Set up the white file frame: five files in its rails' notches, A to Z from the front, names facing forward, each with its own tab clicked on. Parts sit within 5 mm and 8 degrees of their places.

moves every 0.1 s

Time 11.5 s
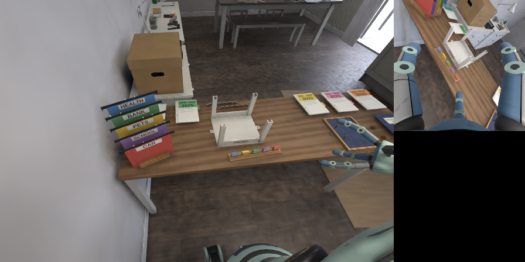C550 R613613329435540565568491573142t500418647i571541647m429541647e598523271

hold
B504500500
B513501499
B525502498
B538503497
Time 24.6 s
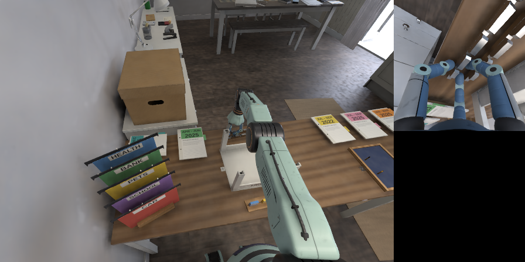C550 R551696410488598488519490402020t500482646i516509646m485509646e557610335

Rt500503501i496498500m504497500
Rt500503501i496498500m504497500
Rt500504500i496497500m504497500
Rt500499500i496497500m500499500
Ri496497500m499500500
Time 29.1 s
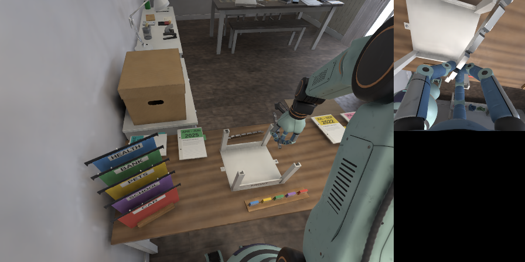C550 R591642356500600500599500489003t500485646i503505645m493504644e566523295

R523496468502482501500
R524497467502482501500
R525499465501485501500
R524503466500488501500
R517507476500493500500
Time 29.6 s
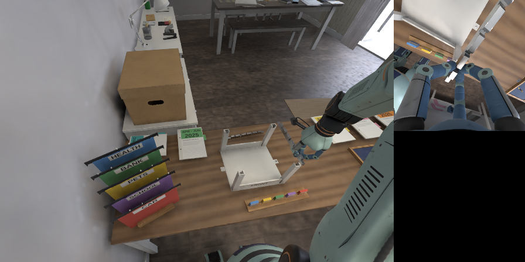C550 R603642338497600503599503517003t500485646i503505645m493504644e571518285

R509509487
R503506495
R501502499500500500500
hold
hold
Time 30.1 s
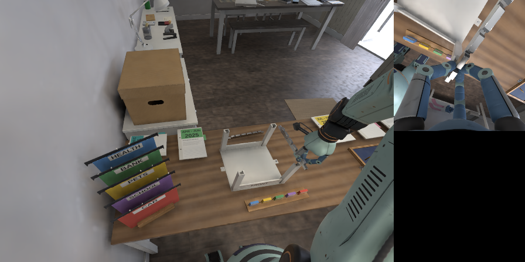C550 R605645336497600502598502518003t500485646i503505645m493504644e572519285

R500504500501500500500
R501509500503499500500
R501514500504499501500
R501515499504499501500
R500513499
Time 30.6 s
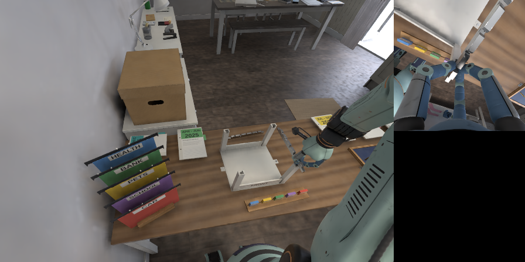C550 R605651335496600507598502519003t500485646i503505645m493504644e574520287

R500510499
R500507499m528483475
R500508498
R500511499498499500500
R500513499497499499500
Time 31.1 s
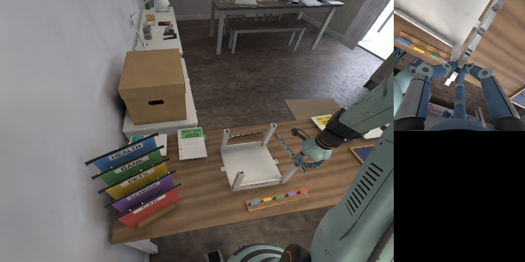C550 R606652336496600506598503520003t500486645i503505645m494505644e576521288

R501513499498500499500i471480471
hold
hold
R500507498
R500502498
R500496498
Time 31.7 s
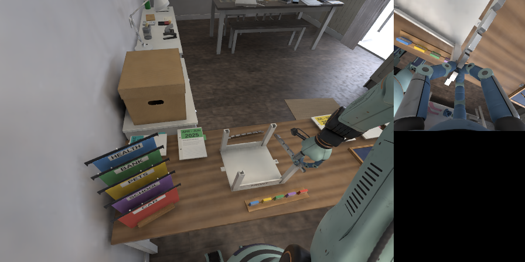C550 R605652335496600505598503519003t500485645i503505645m494505644e575521288

R500492499
R500492500
hold
hold
hold
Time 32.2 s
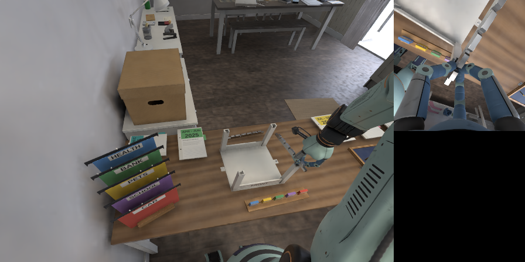C550 R605649335497600505598502519003t500485645i503505645m494505644e574520287

R500500500502500500500
R499501499505500501500
R499502499508501501500
R499504498510501501500
R500505499508500501500
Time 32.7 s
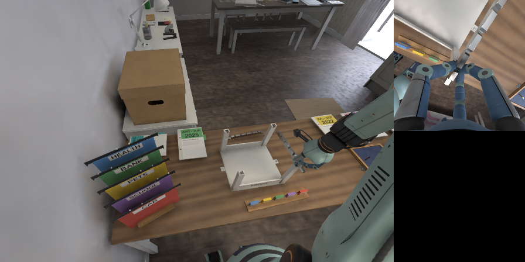C550 R605651335495598517598501519003t500485645i503505645m494505644e574519285

R500506499505500500500
R500506499
R500507498
R500509499498500500500
R501512499497500500500
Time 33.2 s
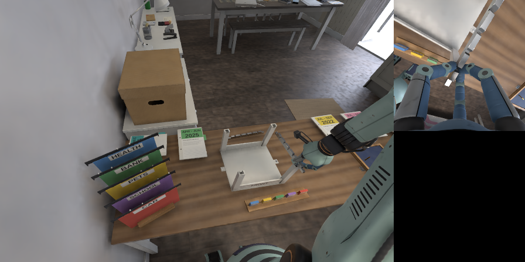C550 R605652335495598519598501518003t500486644i503505645m494505644e575519285

R501512499
R501512499499500499500
hold
hold
R501506499
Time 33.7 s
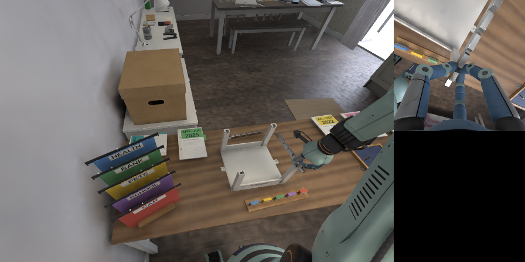C550 R605652335496598518598501518003t500486644i503505645m494505644e576519285

R501501499
R501495499
R500491499
R499492500
hold
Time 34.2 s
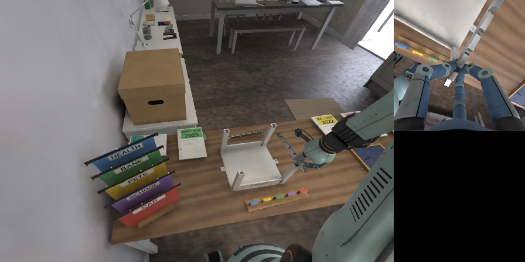C550 R605649335496598517598501518003t500485645i503505645m494505644e574518283

R500499500
hold
hold
R500501500502500500500
R500502500504500501500
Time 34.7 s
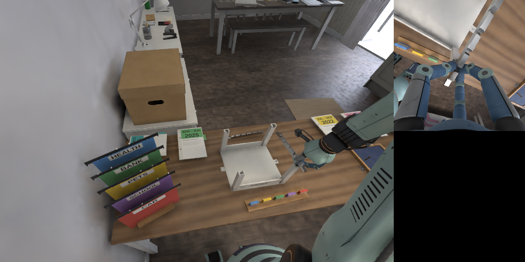C550 R605649335496598519598500518003t500485645i503505645m494505644e573518283

R500503499507500501500
R501505499509500501500
R501507499507500500500
R500508499504500500500
R500506499
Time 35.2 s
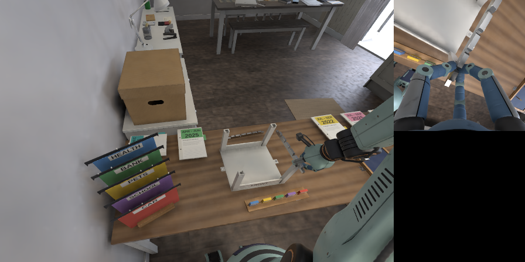C550 R605651335495595530598499518003t500485645i503505645m494505644e576518283

R501507499499500500500
R500510499497500500500
R500512500497500499500
R501512500
hold
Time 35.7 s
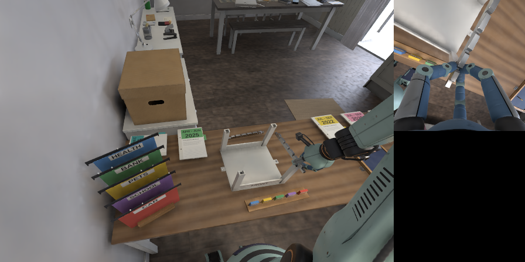C550 R606652335495596527598500518003t500486644i503506645m494506644e576518283

hold
R501506500499499499500
R501501499
R501495499
R501491499
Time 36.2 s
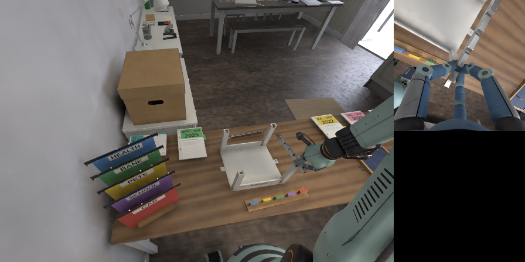C550 R605650334495596526598500519003t500485645i503505645m494505644e575518282

R500492500
hold
hold
hold
R500499501502500500500
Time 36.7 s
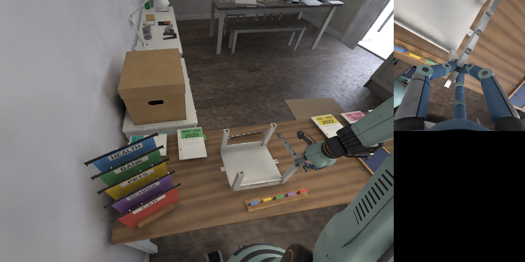C550 R605649334496596527598499519003t500485645i503505645m494505644e574517281

R499499503504500501500
R499500505507499502500
R499500507510498502500
R498500511509498501500
R498500515507499500500
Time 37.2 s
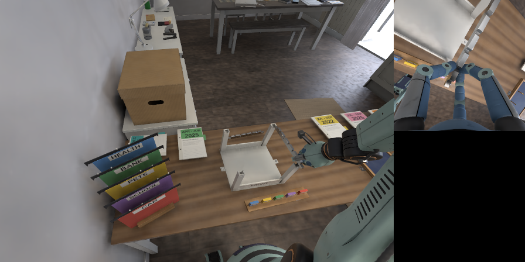C550 R604649339493592539598499521003t500485645i503505645m494505644e575517281

R498500515
R498500512
R498500507
R500500502501500500500
hold
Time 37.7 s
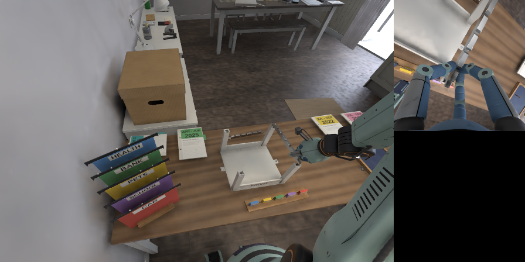C550 R604649344493591541598498521003t500485645i503505645m494505644e576519283

R500499500
hold
R500500500
R500502500502500501500
R500503500504501501500
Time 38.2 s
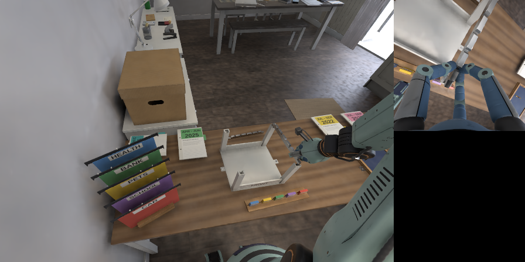C550 R604649344492590543598498521003t500485645i503505645m494505644e576519283

R500506501505501501500
R500508500504501501500
R500508499
R500506499500500500500
R500506500498500499500
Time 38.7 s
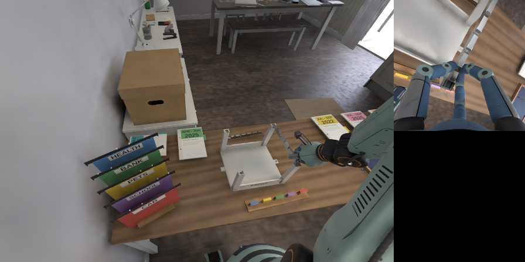C550 R604653344492588546598498519003t500485645i503505645m494505644e579521285

R500506500
R500504500499500500500
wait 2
Rt500521488i477484479m522486482
Rt500507497i491494494m508495495
Rt500499500i501500500m499500500
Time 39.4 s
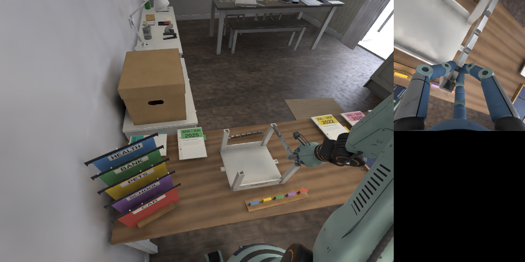C550 R604655344493589545598498519005t500484645i504506645m493505644e579522287

Rt500497500i502501500m497501500
Rt500496500i504502500m496502500
Rt500493500i511505500m491504501
Ri514505501
Rt500499501i510503501m493503502
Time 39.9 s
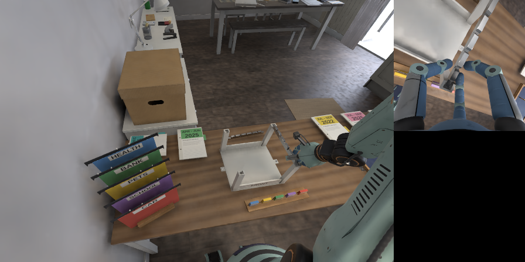C550 R604655344493589545598498519025t500476646i516511646m484510645e579522287

R500499500
R500494500
R499487502t500498500i503501500m496502500
R495479512499497500500m497502500
R490475523497494499500
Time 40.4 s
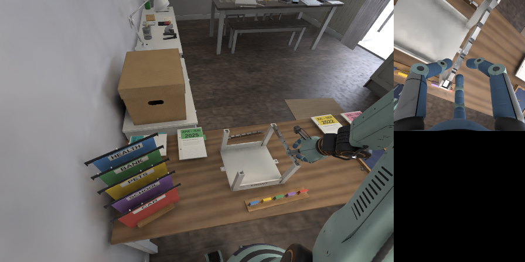C550 R602648347491590544597498522031t500476646i520512646m480512646e576519284

R486481531495489499500
R484489535495485499500
R486495533494484498500
R487497531494483497500
R486497530494482497500
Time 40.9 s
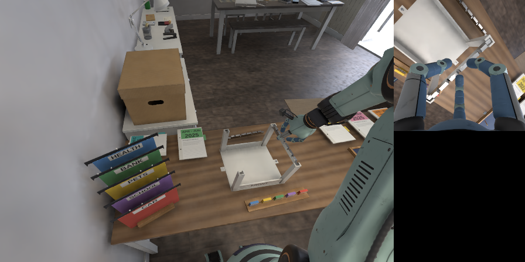C550 R594643365485594530587498550032t500476646i521512647m479512646e572522291

R486498530494483497500
R486499531495483496500
R486500531495483496500
R486502531496483496500
R486503531496483496500
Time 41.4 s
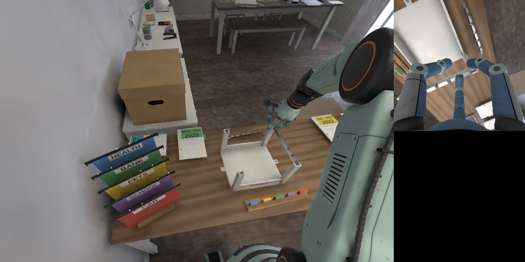C550 R586643381484598515566499575032t500476646i521512647m479512646e571531303

R486506530496483495500
R486509529496483495500
R487513528497483495500
R487516526498483494500
R488519524498483494500
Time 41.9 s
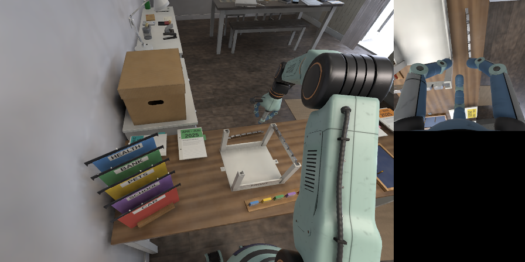C550 R579650396492600504538499593032t500476646i521512647m479512646e568545316

R489523522498483494500
R491526519498483494500
R492528516499483494500
R494530513500483493500
R494531511500482493500
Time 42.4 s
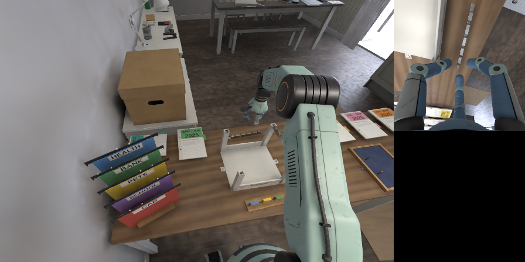C550 R575665405503600500506500600032t500476646i521512647m479512646e563562327

R495532508500482493500
R496534507500483494500
R498537505501486494500
R498539504501488495500
R498531501501493497500
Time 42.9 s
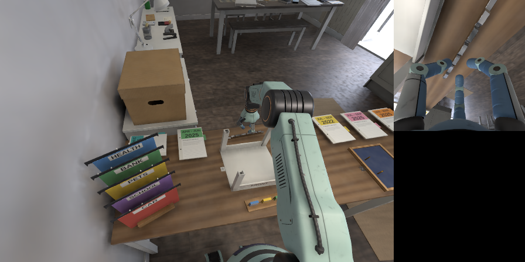C550 R573685408513599502478501598032t500476646i521512647m479512646e560575332

R500519500501497499500
R500509500
hold
hold
hold
R501503500
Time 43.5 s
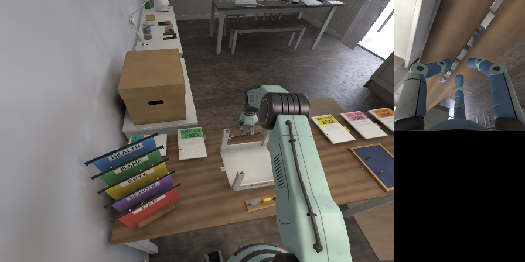C550 R573688408514599503477500597032t500476646i521512647m479512646e559578333

R501508500
R501513500
R500516500
R500515500
R500510501
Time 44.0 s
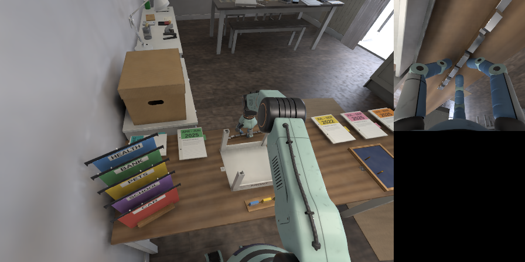C550 R573695408514599503477500597032t500476646i521512647m479512646e560584334

R500505500
hold
hold
R501501500t500505500i496497500m504497500
Rt500512500i491494500m510494500
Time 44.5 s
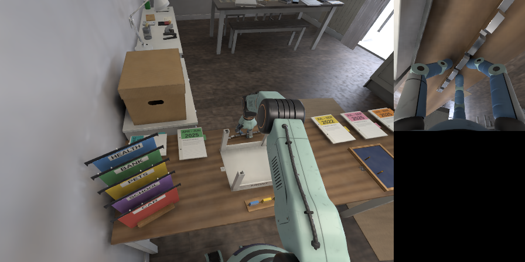C550 R573696408513599503477500597027t500479646i518511646m481511646e560584334

hold
Rt500506497i492495496m509495496
Rt500514491i482489488m518489487
Rt500523485i473484478m526484478
Rt500524485i476484479m524484479
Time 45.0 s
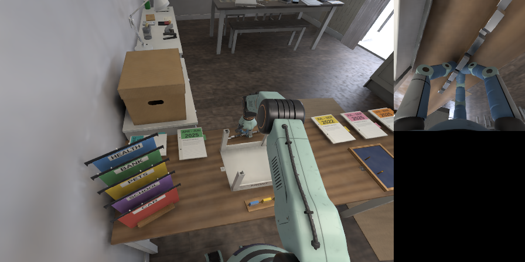C550 R573696408513599503477500597004t500486645i505506642m495506642e560585334

R500495500t500524484i478484480
R500490500t500525484i477484480m523484480
R500483500
R500478500
R500480500i477483479
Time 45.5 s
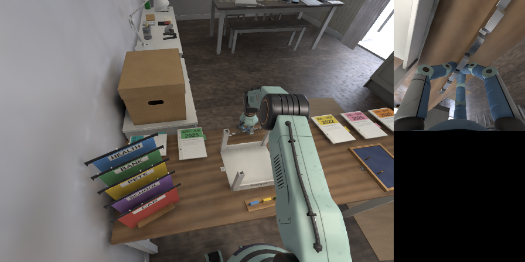C550 R573688408513599504477499597004t500487644i506506642m495507642e560579333

R500487499
R500494500
hold
hold
hold
R499493499
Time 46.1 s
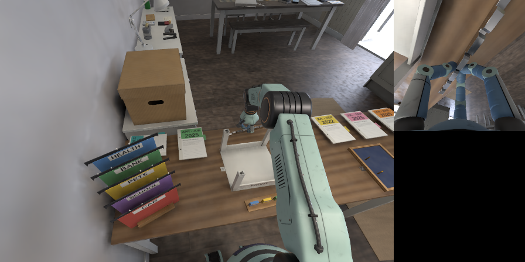C550 R573686408513599503477500597004t500487644i506506642m495507642e559577332

R499486498500499500500
R497476494500494500500
R494470490499489500500
R491470486499485500500
R490475484499483500500
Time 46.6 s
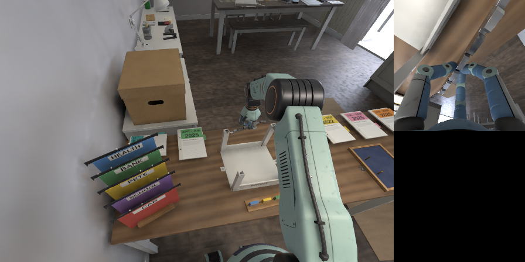C550 R571674404513599505463500593004t500487644i506506642m495507642e558563328

R489478482499482500500
R488479480499482500500
R488481479499482500500
R488484479499482499500
R487485478499482499500
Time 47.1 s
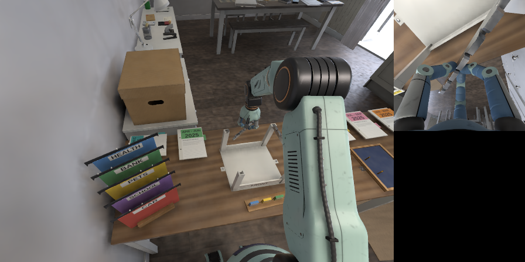C550 R565663393511599509434501575004t500487644i506506642m495507642e555547319

R486485477499482500500
R486487477499482500500
R486488476499482500500
R486488476499482500500
R486488476500482500500
